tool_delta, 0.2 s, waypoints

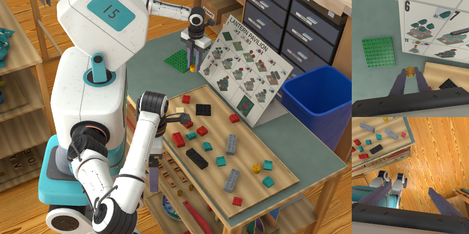R -33 1083 876, 0 100 0, 2 0 -100, 128. L 118 1318 1648, 0 100 -1, 75 -1 -66, 30. Base. Camera 2146, 2 70 71, 100 -3 0

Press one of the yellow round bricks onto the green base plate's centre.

R500500500 L523453500501500502470
